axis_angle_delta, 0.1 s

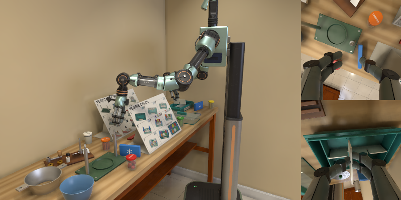R 350 -402 954, -36 2 -93, -39 -91 13, 0, tips 0 -7 144, 12 7 147, -12 8 146. L 534 574 1078, 12 10 -99, -4 -99 -11, 37, tips 0 28 146, 12 -26 146, -12 -26 146. Base. Camera 75 1713 1520, 23 -94 -26, -97 -23 -3

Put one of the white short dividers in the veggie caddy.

right position: 0.1 0.0 -0.9; rotation: -0.16 -0.90 0.40 0.1; thumb: 0.0 2.3 -1.3; index: 0.0 -2.4 -1.4; middle: 0.0 -2.3 -1.3
left position: 0.0 0.0 0.0; gripper: 3.7; thumb: 0.0 0.0 0.0; index: 0.0 -0.1 0.0; middle: 0.0 -0.1 0.0
base: 0.0 0.0 0.0
